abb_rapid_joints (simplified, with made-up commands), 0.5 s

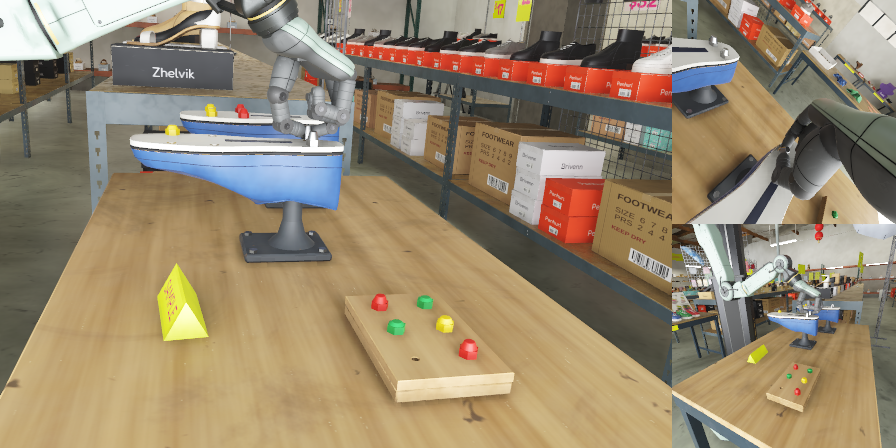R joints -71 10 105 8 -79 -12, 212 533 159, 0 0 -100, 10 99 0, 3, tips 22 40 128, 24 71 131, 8 53 83, -13 49 74. Torso joints 721. Base. Camera 932 64 297, -77 56 -29, 57 82 6
MoveAbsJ [-71.1,9.9,104.8,8.2,-78.8,-12.0], v10, fine, tool0;
g_MoveTo 3.1;
Set_thumb [22.5,39.6,127.9];
Set_index [24.1,70.7,130.9];
Set_middle [8.4,52.8,83.5];
Set_ring [-13.3,48.7,74.3];
Set_torso [721.1];
Set_base [0.0,0.0,0.0];

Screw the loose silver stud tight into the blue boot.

MoveAbsJ [-82.2,10.1,104.4,-21.2,-84.2,33.1], v300, fine, tool0;
g_MoveTo 0.0;
Set_thumb [23.5,47.2,124.9];
Set_index [26.1,61.2,126.0];
Set_middle [8.4,53.4,78.1];
Set_ring [-13.4,50.3,70.3];
